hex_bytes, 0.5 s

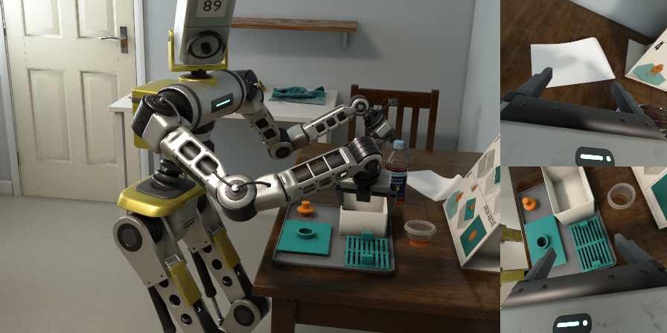R 291 575 1444, 18 78 60, 96 0 -29, 110. L 515 606 2007, 74 67 -8, -6 -5 -100, 110. Base. Camera 736, 0 32 95, 100 -1 0

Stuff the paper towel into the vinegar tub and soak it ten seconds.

82D8258188227E57E60008B7773B96A0B7506DD000800800800
